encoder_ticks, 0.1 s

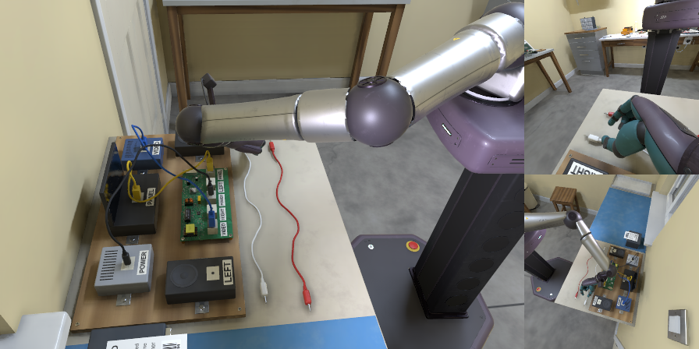R joints -35 95 -67 63 -146 -89 -7, 532 -104 53, 5 -66 -75, -100 -8 0, 10, tips 15 29 124, 15 65 126, 6 43 74, -10 40 66, -21 39 59. Torso joints 710. Base. Camera 545 690 656, -5 -74 -68, -100 4 3
1649,3130,1280,2763,391,1034,1971,10,15,29,124,15,65,126,6,43,74,-10,40,66,-21,39,59,710,0,0,2048

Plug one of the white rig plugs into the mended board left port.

1659,3133,1279,2743,391,1027,1975,10,15,29,124,15,65,126,6,43,75,-10,40,66,-21,39,59,710,0,0,2048
